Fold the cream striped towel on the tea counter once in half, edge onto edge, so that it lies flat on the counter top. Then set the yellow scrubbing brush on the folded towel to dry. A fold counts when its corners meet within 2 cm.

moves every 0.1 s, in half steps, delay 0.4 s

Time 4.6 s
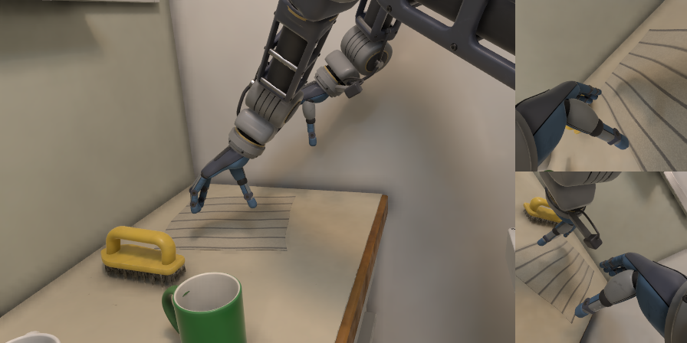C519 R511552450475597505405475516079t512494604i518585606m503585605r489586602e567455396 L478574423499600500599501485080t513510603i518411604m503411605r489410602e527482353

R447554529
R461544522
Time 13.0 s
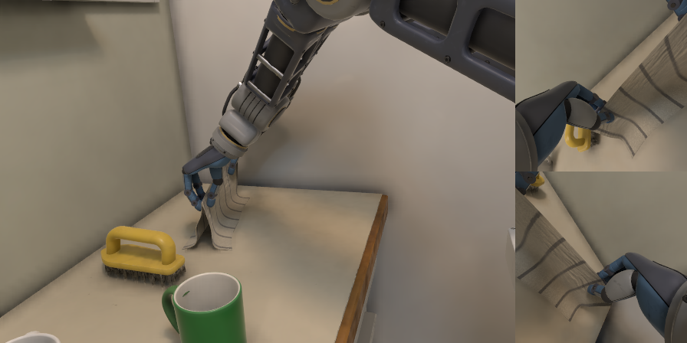C519 R474571468489599501402489515000t513528604i518540605m504540606r490538602e543484409 L467571425489599502598511485000t512471605i518459605m504459606r489460603e526485354

R491486503502512508500 L470486502502512511500
R496490502501508506500 L481490499502508508500
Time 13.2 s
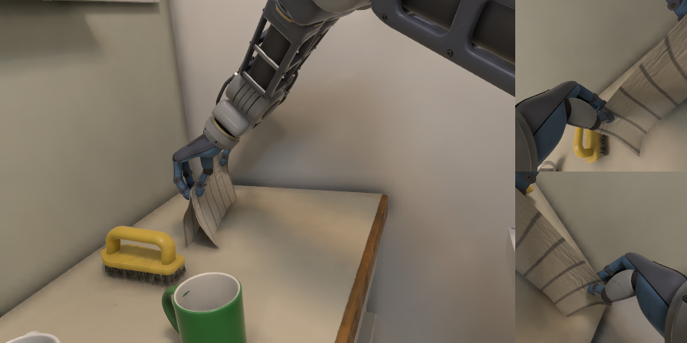C519 R470566469483598503403483517000t513528604i518540605m504540606r490538602e544483409 L463566426483599503597517483000t512471605i518459605m504459606r489460603e526484354

L492496497501504503500
hold
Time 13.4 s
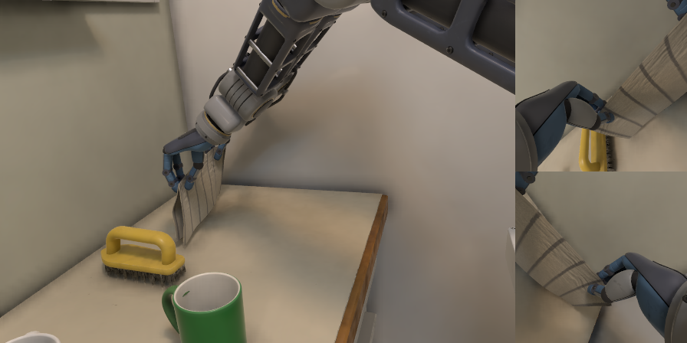C519 R468563470477597505405477522000t513528604i518540605m504540606r490538602e546481409 L458563427478597505595522478000t512471605i518459605m504459606r489460603e526484353

hold
L501500496
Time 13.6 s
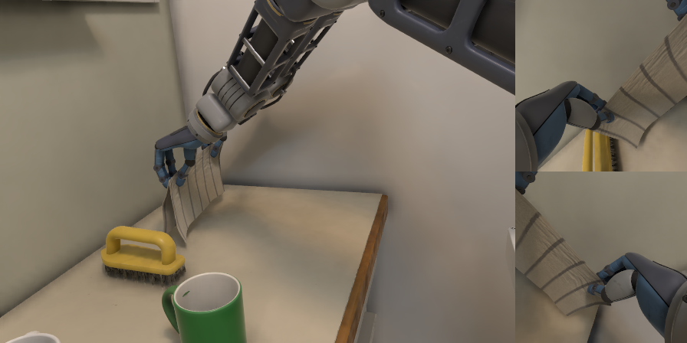C519 R467561470475596507407474526000t513528604i518540605m504540606r490538602e546480408 L455561428475596507593526474000t512471605i518459605m504459606r489460603e525484353

hold
hold
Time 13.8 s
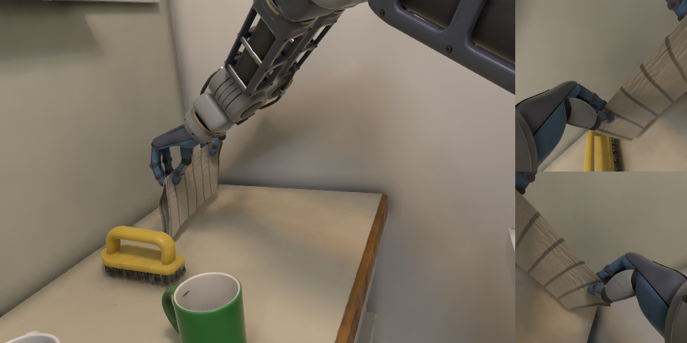C519 R466561470473596508408472528000t513528604i518540605m504540606r490538602e547480408 L454561428474596508592528472000t512471605i518459605m504459606r489460603e525484353

hold
hold
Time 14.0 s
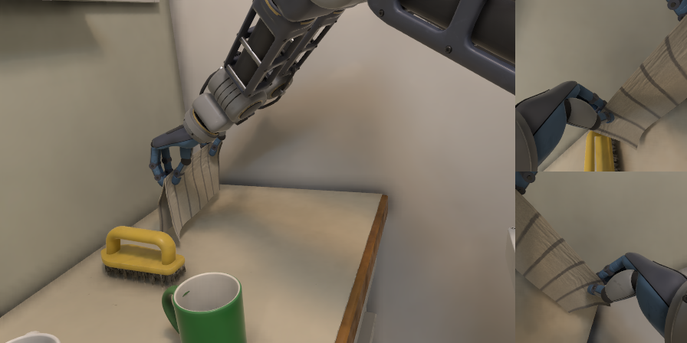C519 R466561470473596508408472528000t513528604i518540605m504540606r490538602e547480408 L454561428474596508592528472000t512471605i518459605m504459606r489460603e525484353

hold
hold
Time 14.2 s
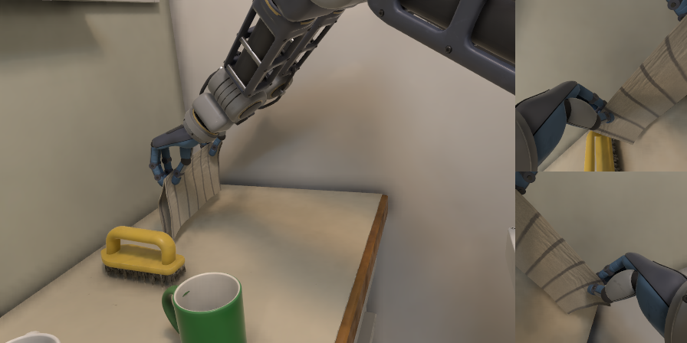C519 R466561470473596508408472528000t513528604i518540605m504540606r490538602e547480408 L454561428474596508592528472000t512471605i518459605m504459606r489460603e525484353

hold
hold
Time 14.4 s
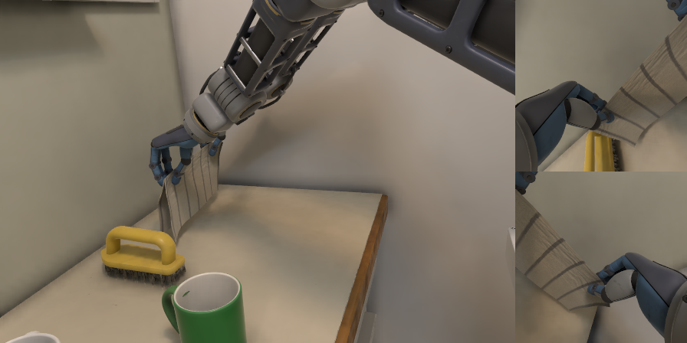C519 R466561470473596508408472528000t513528604i518540605m504540606r490538602e547480408 L454561428474596508592528472000t512471605i518459605m504459606r489460603e525484353

hold
hold
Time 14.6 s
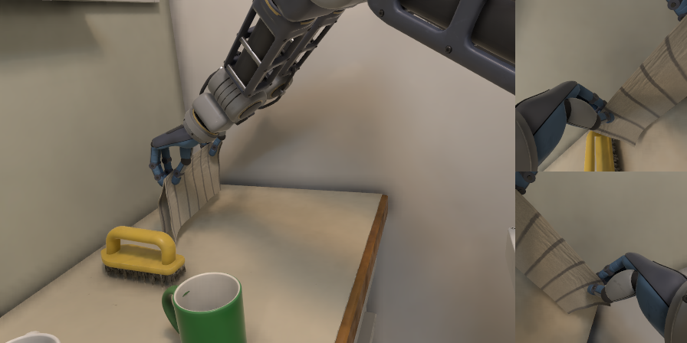C519 R466561470473596508408472528000t513528604i518540605m504540606r490538602e547480408 L454561428474596508592528472000t512471605i518459605m504459606r489460603e525484353

hold
hold
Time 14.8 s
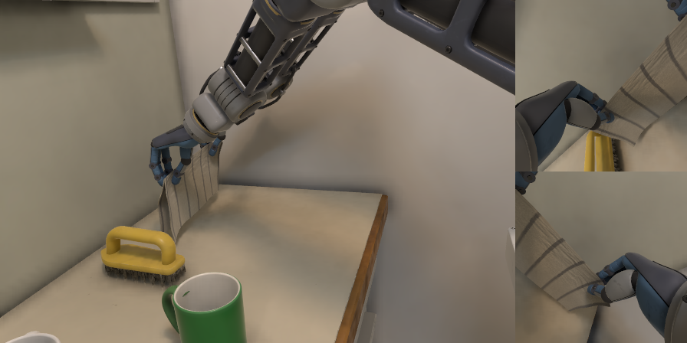C519 R466561470473596508408472528000t513528604i518540605m504540606r490538602e547480408 L454561428474596508592528472000t512471605i518459605m504459606r489460603e525484353

hold
R512514501501502503500 L507516493501500503500
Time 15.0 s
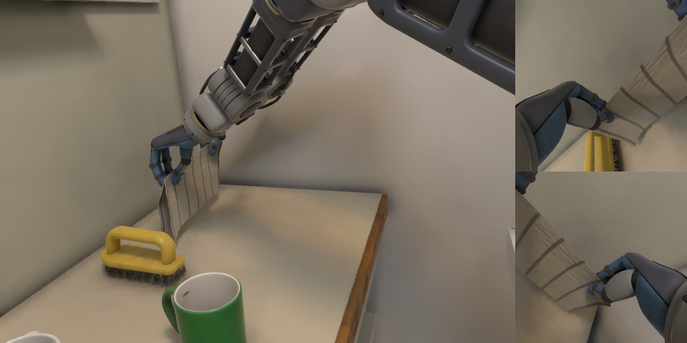C519 R466561470473596508408472528000t513528604i518540605m504540606r490538602e547480408 L454561428474596508592528472000t512471605i518459605m504459606r489460603e525484353

R520530499502502504500 L517532489501500506500
R532534495502500504500 L528534487501500506500
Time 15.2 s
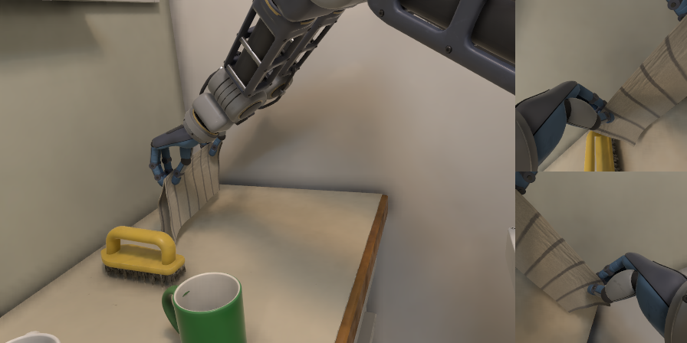C519 R466561470473596508408472528000t513528604i518540605m504540606r490538602e547480408 L454561428474596508592528472000t512471605i518459605m504459606r489460603e525484353

R540526491502500504500 L534526484
R548516489502500504500 L544518481501500503500
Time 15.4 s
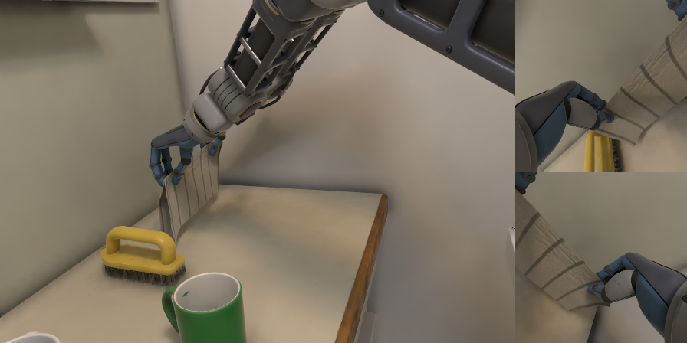C519 R466561470473596508408472528000t513528604i518540605m504540606r490538602e547480408 L454561428474596508592528472000t512471605i518459605m504459606r489460603e525484353

R555510486502500504500 L550512478502500504500
R559510484 L554512476
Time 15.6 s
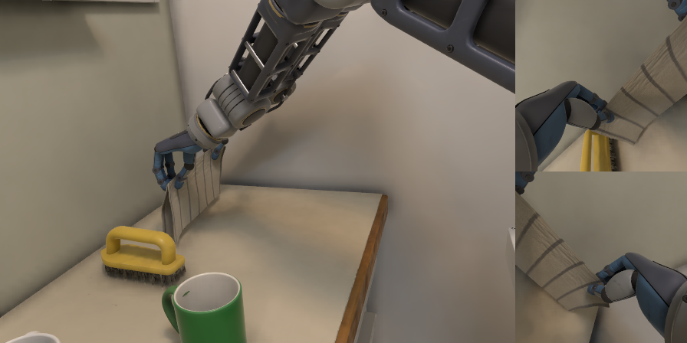C519 R467563470472596508409471528000t513528604i518540605m504540606r490538602e548480410 L455563428472596508592529472000t512471605i518459605m504459606r489460603e527484354

R563514484501500503500 L559516477501498503500
R564522483502500504500 L562522476499498504500
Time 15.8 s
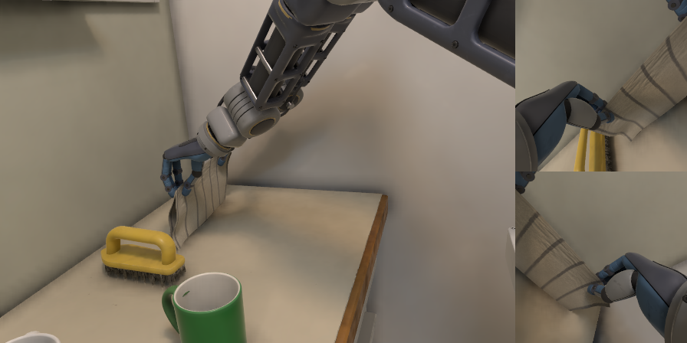C519 R471567469470595509409469528000t513528604i518540605m504540606r490538602e550479411 L459567427470595509591531472000t512471605i518459605m504459606r489460603e529483355

R564526483502500504500 L560528475499500504500
R563530484501500503500 L557532476501500503500
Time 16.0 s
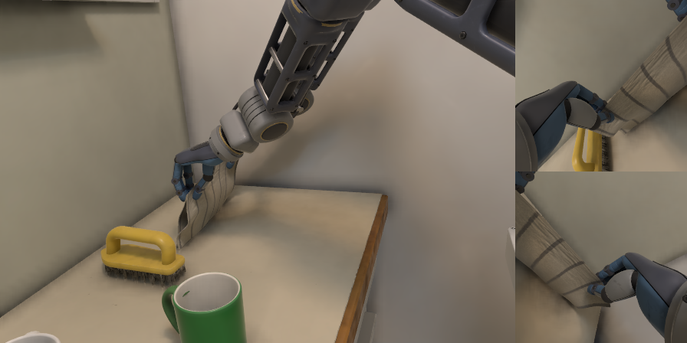C519 R477568467469595510410468528000t513528604i518540605m504540606r490538602e553477411 L464568425469595510590532472000t512471605i518459605m504459606r489460603e533481356

R560534485501498503500 L556536477501500503500
R556538484501500506500 L552540479499500504500
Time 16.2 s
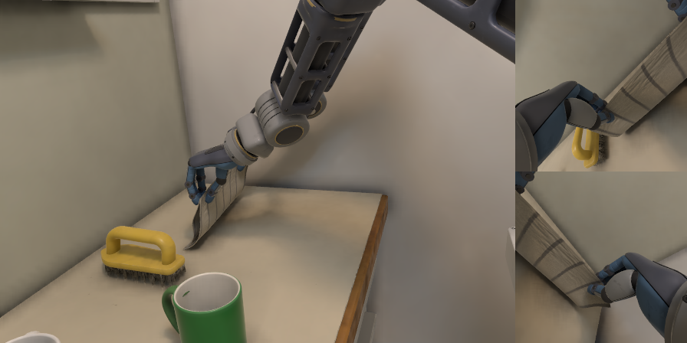C519 R481569466468594510410467528000t513528604i518540605m504540606r490538602e555475411 L468569424469594510590533472000t512471605i518459605m504459606r489460603e536479356

R552540487501500506500 L548542479501498506500
R547540488503500507500 L544542481503498507500
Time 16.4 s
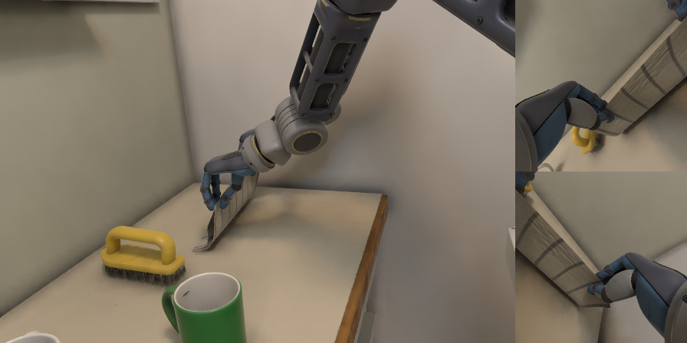C519 R489573463467594511411465528000t513528604i518540605m504540606r490538602e556474412 L476573421467594510590535472000t512471605i518459605m504459606r489460603e539478357

R543542490503500507500 L541542482503500507500
R537536491501500506500 L534538484501500506500
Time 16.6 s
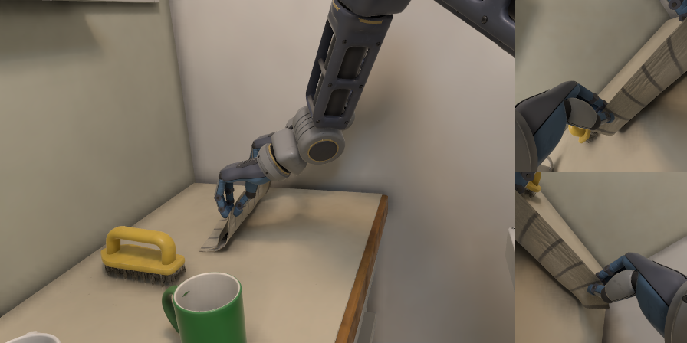C519 R495576462465593510411464527000t513528604i518540605m504540606r490538602e558475413 L482576420466593511589536472000t512471605i518459605m504459606r489460603e541478359

R531528494t505535482m501487493 L526530486t505463480i496522488
R519512496t503525489i498488494m500496496r499507501 L519516489t503474488i498512494m500504496r500495501
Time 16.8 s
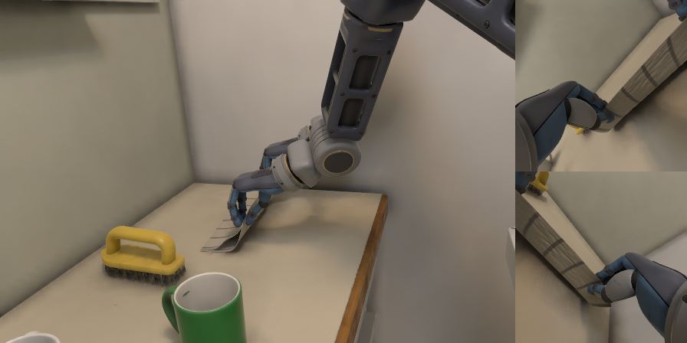C519 R500581460463592511412462527000t513528604i518540605m504540606r490538602e558477415 L487581418464592511588538473000t512471605i518459605m504459606r489460603e543480361

R514502497501500498500t501504498i500509501m499513500r499515501 L513506492499500497500t501497498i499491501m499489500r499486501
R511498498501500496500t500487501i500523501m500522500r498527501 L508500491498500496500t500514500i500479501m499479501r500476500
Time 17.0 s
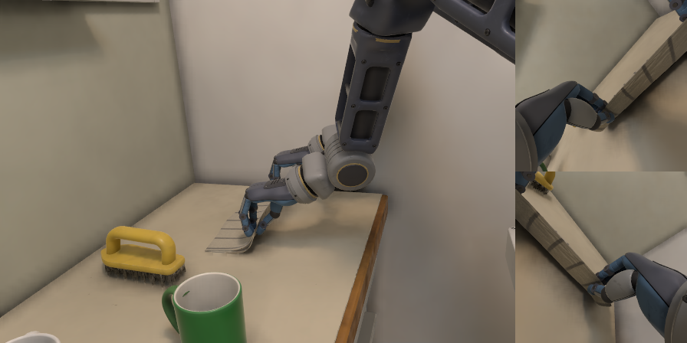C519 R504585459461591512413459527000t513528604i518540605m504540606r490538602e559480418 L492585417461591512587541473000t512471605i518459605m504459606r489460603e545483363

R511498498499500494500t499483501i499525500r500518500 L507498493498500496500t500519500i500479500m500477500r500482499
R508498496498500496500t499483501i499519499m501514500r501509498 L509498497499500494500i500483499m500485499r502491498
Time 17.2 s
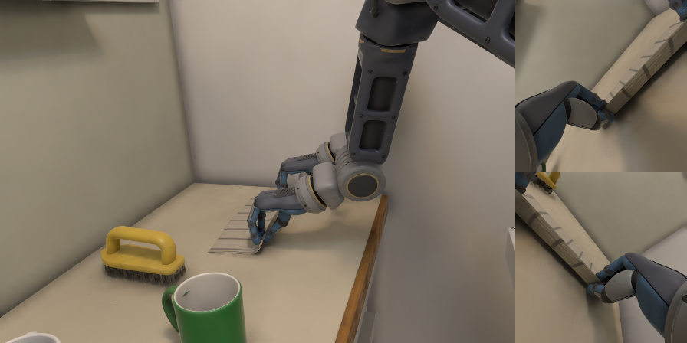C519 R507588458460591512413458527000t513528604i518540605m504540606r490538602e559482419 L494588416460591513587542473000t512471605i518459605m504459606r489460603e546485365

R508498496498500496500t499489500i499508500m500507500r502505498 L511500495499500494500i500492499r501495499
R508500496499498494500t500490500i500501500r501504499 L509502494497500493500t500509500
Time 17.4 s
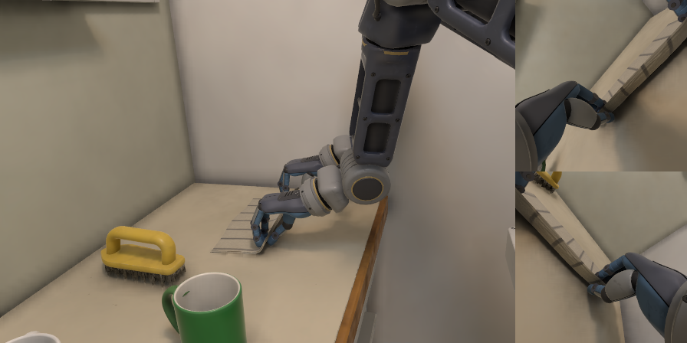C519 R508589458460591512413458527000t513528604i518540605m503541605r489542603e560482420 L495589416460591513587542473000t512471605i518458605m504458606r489457603e547485365

R509500494499498494500t500491500 L511502495r500497500
R509500494498500496500t500491500 L509500497498500496500t500509501
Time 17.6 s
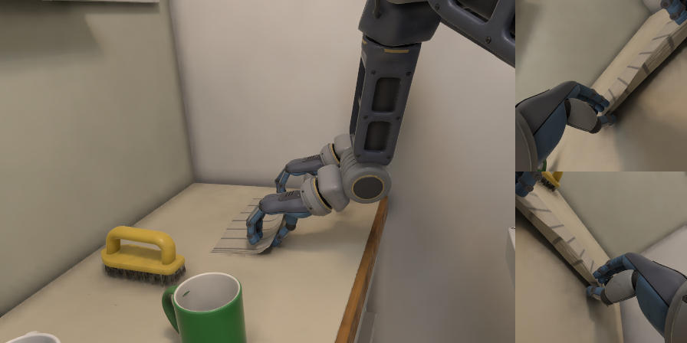C519 R510589458462592512412460527024t513522604i518558606m503558606r488561604e560481419 L496589415462592512588540473024t513478604i518442606m503440606r488439603e546484364

R508500496498500496500 L509500497499500494500i500501500
R509500497498500492500 L509500497498500492500t499508501
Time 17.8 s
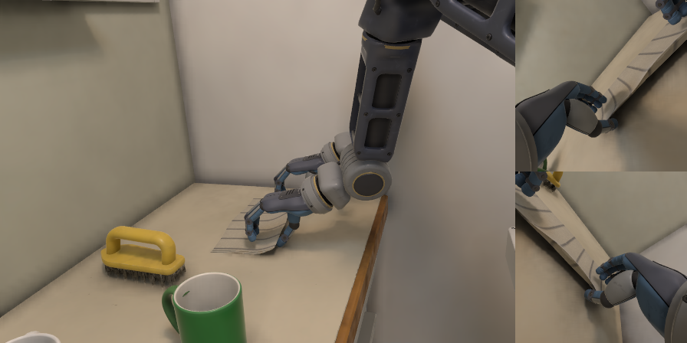C519 R510588458463592511412462527035t513518604i517566605m503564606r489563602e560480419 L497588415464592512588538473035t513483604i518435605m503434605r490437602e546483364

R508498496498500489500t499494501e504490493 L511500495497500491500
R508498496497500491500 L511500495496500488500
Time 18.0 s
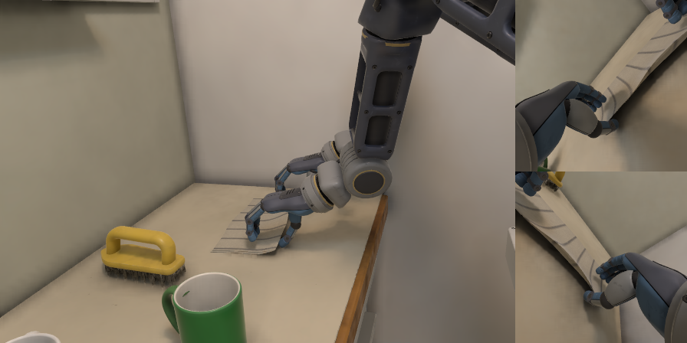C519 R511588457465593511411463527037t513516604i517566605m503565606r490565602e560480418 L497588414465593511589536473037t513484604i518434605m503434605r490435602e546483363

R508496496497500491500t499497501 L509500497496500488500t500503500
R508496496496500488500 L509498497498500489500t500502500
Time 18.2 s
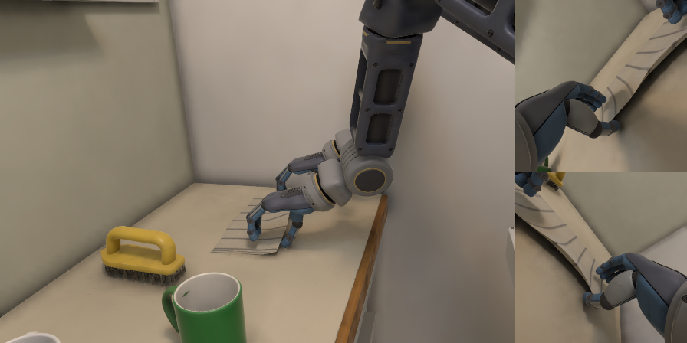C519 R512588457466594510411465527039t513513604i518565605m503565606r490566602e560479418 L498588414466594510589535473039t513486604i518434605m503434605r490434602e546482363

R508496496496500488500t500502500 L508496496498500489500
R507496497498500489500t500505500 L508496496496500488500t500497500
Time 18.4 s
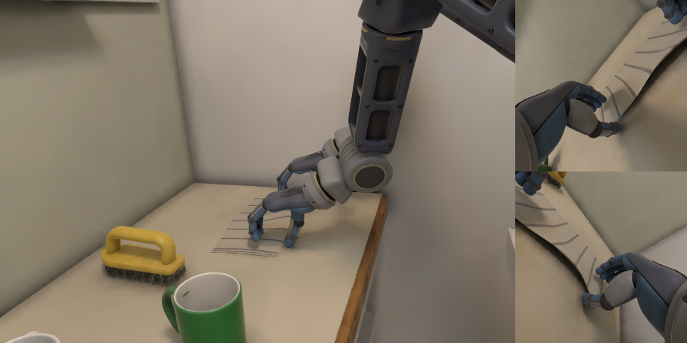C519 R513588457470595510409468528041t513511604i518565605m503565606r490566602e560478417 L499588414469595509591532472041t513489604i518435605m503434605r490434602e546481362

R505494496497500491500 L507496497495500489500t500496500
R505496496497500491500 L507496497497500491500t500496500
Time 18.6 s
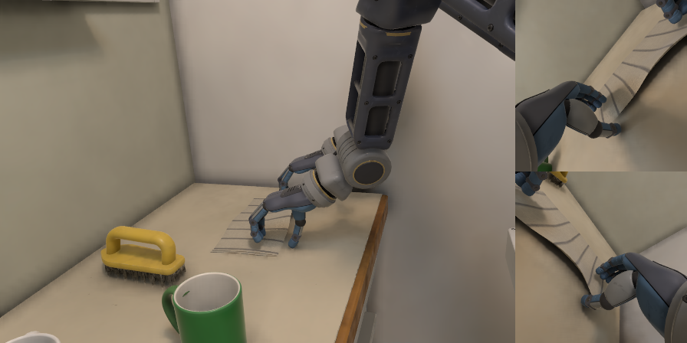C519 R514588457474596508408473528044t512508605i518565605m503565606r490566602e561477416 L500588414475596508592526472044t512491605i518435605m503434605r490434602e545480361

R507496497498500489500 L507496497498500489500t500497500
R507498497496500488500 L505498496498500489500
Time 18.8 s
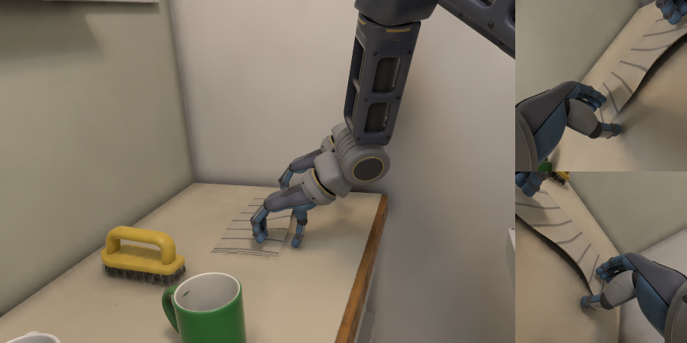C519 R515588456479598506407478529045t512508605i518565605m503565606r490566602e561475415 L501588413479597507593522472044t512492605i518435605m503434605r490434602e544479360

R505498496496500488500 L505498496498500489500
R505500496497500491500 L507500497497500491500
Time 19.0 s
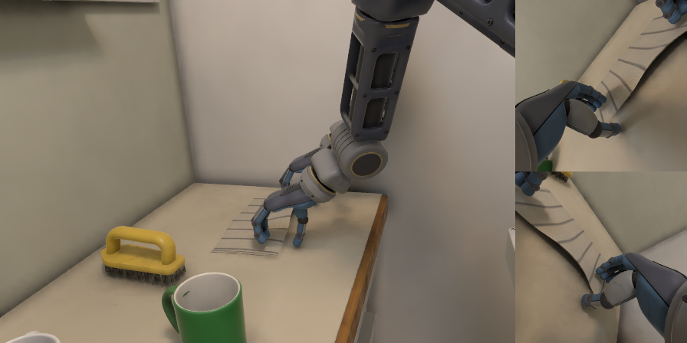C519 R515588456482598505406482529041t512511605i518565605m503565606r490566602e560474414 L502588413483598505594518471042t512490605i518435605m503434605r490434602e544478359

R505500496498500492500 L507502497497500491500
R504504498498500492500 L504506498498500492500
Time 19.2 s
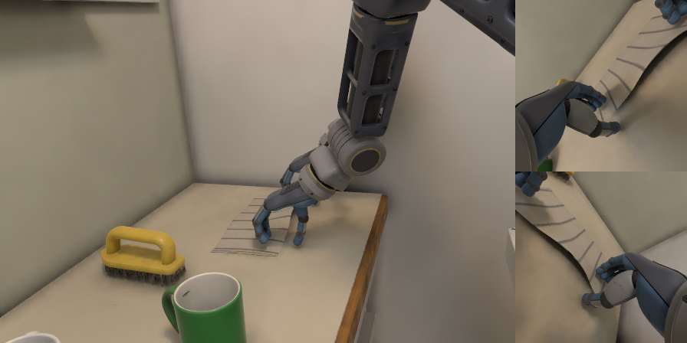C519 R516588456487599504405486529040t512512605i518565605m503565606r490566602e560474413 L503588413487599504595514471040t513488605i518435605m503434605r490434602e543477358

R504508498497500493500 L502508497497500493500
R504510498499500494500 L504510498497500493500
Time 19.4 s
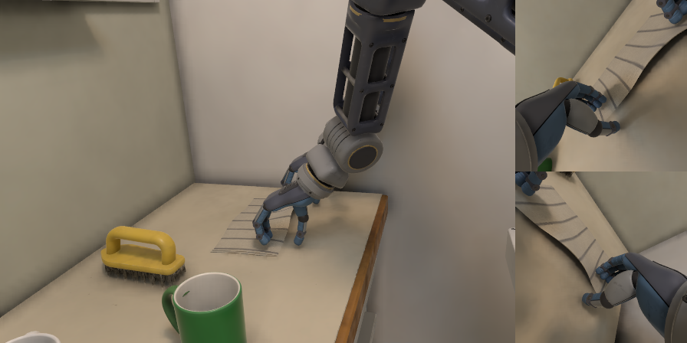C519 R516588456491600503405491529040t512512605i518565605m503565606r490566602e560473413 L503588413491600503595510471040t513487605i518435605m503434605r490434602e542476357

R503510499499500494500 L504510498499500494500
R503506499 L501506496499500497500
